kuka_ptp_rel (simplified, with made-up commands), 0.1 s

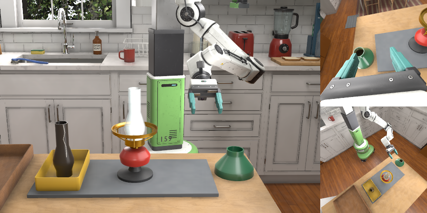R joints -55 51 88 123 -15 -73 131, 856 -111 198, 82 -15 -55, -18 -98 0, 82. Torso joints 494. Camera 2115 -604 575, -93 24 -27, 25 97 1

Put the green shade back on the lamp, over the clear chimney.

PTP_REL {A1 -2.38, A2 -0.51, A3 1.52, A4 -1.75, A5 0.82, A6 2.58, A7 0.15}
SET_torso({t1 1.4})
